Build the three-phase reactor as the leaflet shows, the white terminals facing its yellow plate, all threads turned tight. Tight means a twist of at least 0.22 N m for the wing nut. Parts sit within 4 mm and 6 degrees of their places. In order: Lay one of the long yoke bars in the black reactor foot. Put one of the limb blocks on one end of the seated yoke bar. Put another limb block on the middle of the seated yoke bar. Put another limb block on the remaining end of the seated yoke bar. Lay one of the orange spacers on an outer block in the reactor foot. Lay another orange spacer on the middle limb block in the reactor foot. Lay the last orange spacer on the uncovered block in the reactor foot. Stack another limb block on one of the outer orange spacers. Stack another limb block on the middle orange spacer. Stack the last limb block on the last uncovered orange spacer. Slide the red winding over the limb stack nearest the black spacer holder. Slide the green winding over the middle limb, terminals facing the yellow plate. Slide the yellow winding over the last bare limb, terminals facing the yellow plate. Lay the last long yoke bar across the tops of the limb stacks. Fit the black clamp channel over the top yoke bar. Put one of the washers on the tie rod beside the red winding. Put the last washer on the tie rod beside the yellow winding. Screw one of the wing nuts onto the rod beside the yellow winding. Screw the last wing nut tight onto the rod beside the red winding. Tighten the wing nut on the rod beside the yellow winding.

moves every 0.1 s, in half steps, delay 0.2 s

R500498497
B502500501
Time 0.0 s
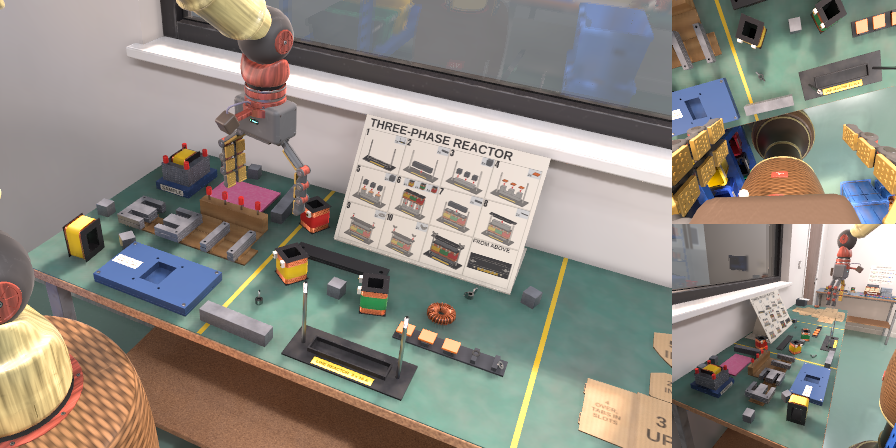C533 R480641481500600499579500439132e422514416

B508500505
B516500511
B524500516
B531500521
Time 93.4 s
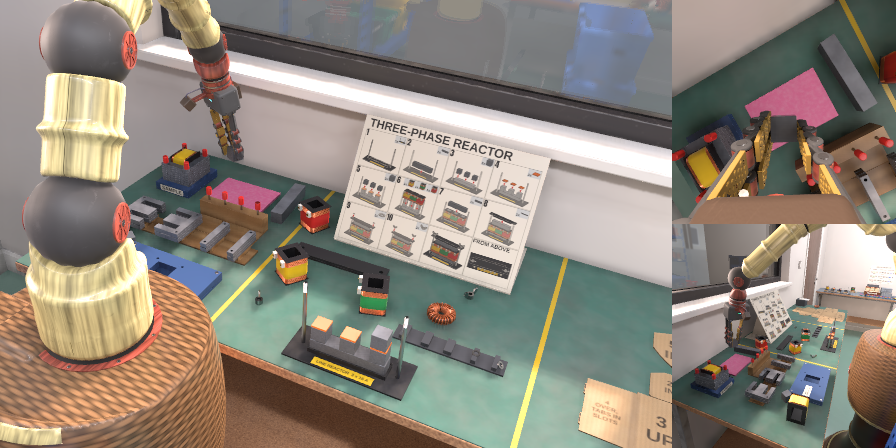C533 R452682600516598515561503421029e431551507

R554500394496524501500
R551500394497524500500
R551500394497524500500
R551502394497524500500
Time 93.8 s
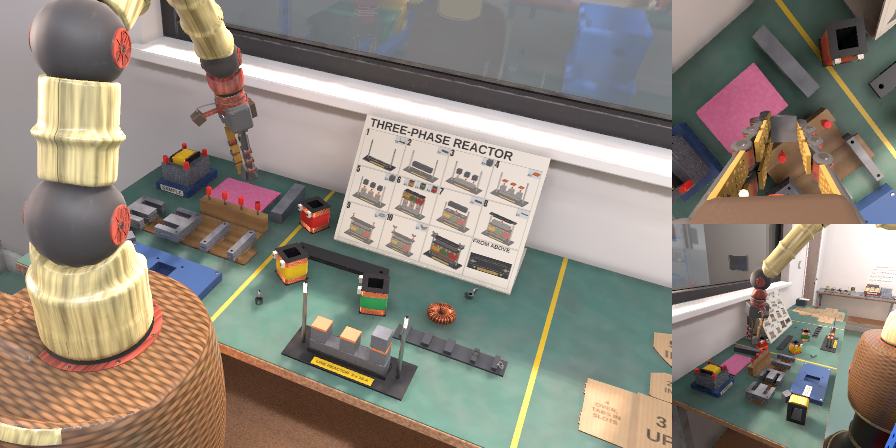C533 R463683578517598510546501411029e436543497

R552500395497524500500
R552500395497524500500
R551500394497524500500
R553502392497524500500
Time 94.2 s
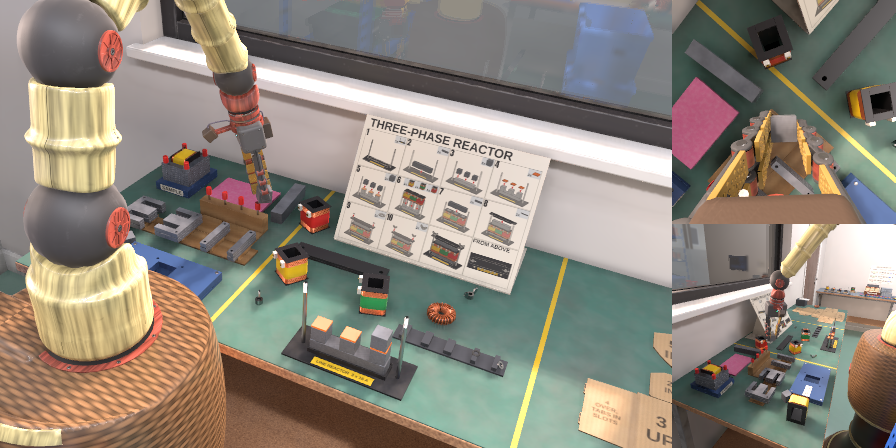C533 R473684556518598507530501405029e440537486

R553500392498524497500
R552500395498524497500
R552500395498524497500
R552500395499524498500
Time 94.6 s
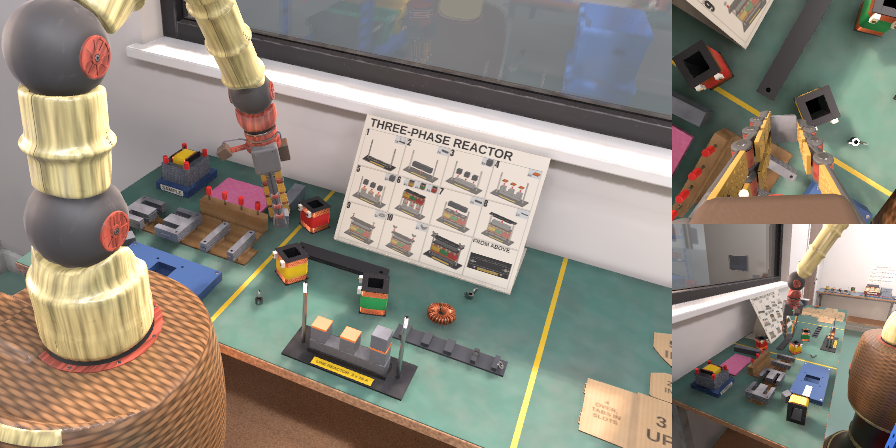C533 R484685534520598503513500401029e444533476

R551500394499524498500
R553500392498524497500
R554500394498524497500
R552502395498524497500
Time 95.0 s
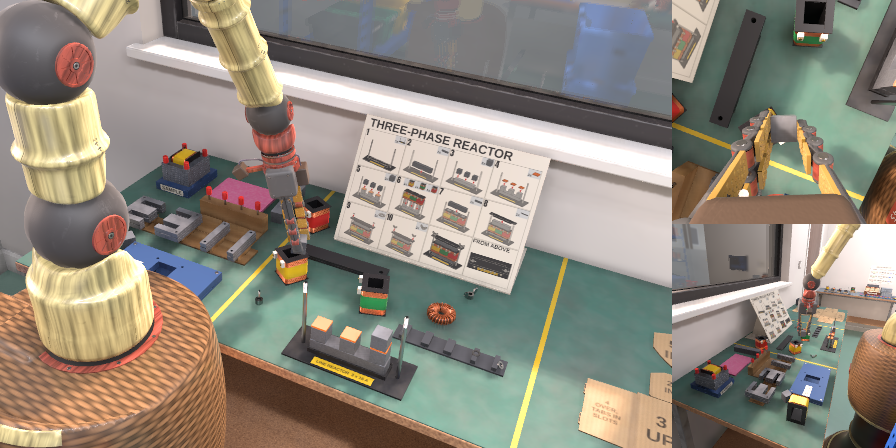C533 R494685513520598499496500400029e448531466

R552502395496524495500
R551500394496524495500
R551498394498524494500
R552498395498524494500
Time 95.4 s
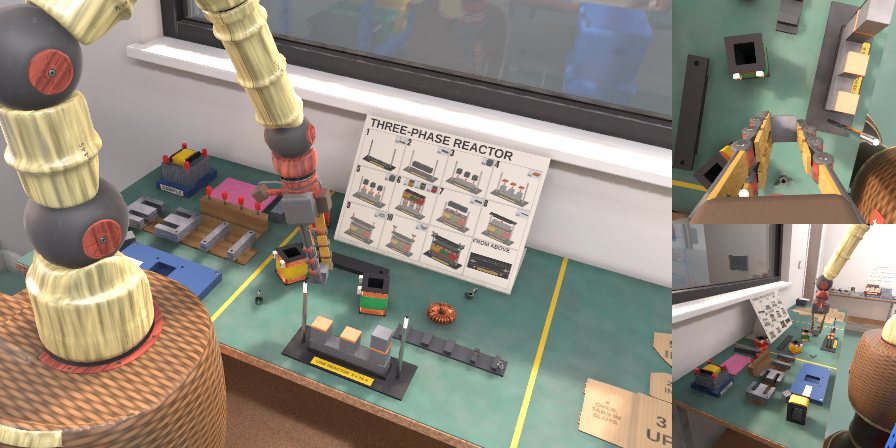C533 R505687491521598494479499402029e451530457

R551500396498522494500
R547502404499522496500
R532510431498516497500
R519516462498508497500
